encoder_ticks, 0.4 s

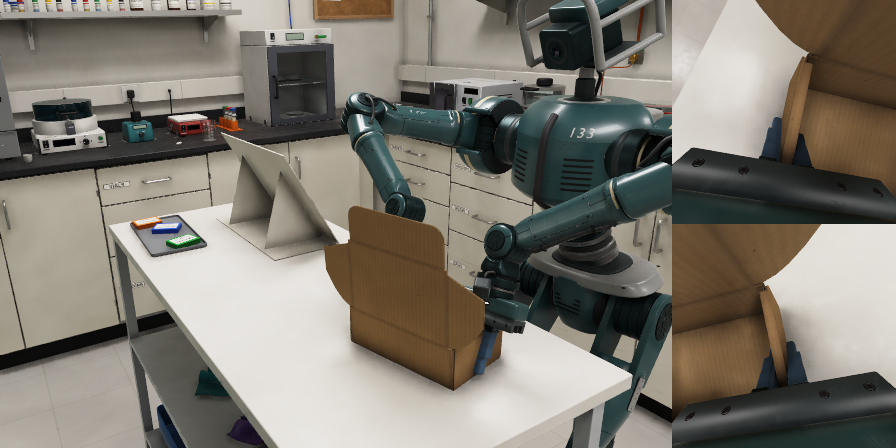R joints 105 26 -124 105 -110 53 -100, 504 -90 30, 39 6 -92, 14 -99 0, 10. L joints 106 28 -127 112 -115 59 -79, 474 128 18, 40 6 -92, 14 -99 0, 9. Torso joints 378. Base. Camera 1144 685 555, -55 -77 -32, -81 59 -3
3239,2339,639,3242,800,2655,910,10,3251,2368,601,3323,743,2725,1153,9,378,0,0,2048

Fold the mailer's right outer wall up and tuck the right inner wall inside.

3203,2327,627,3219,770,2639,924,8,3246,2364,598,3317,741,2725,1154,2,377,0,0,2048
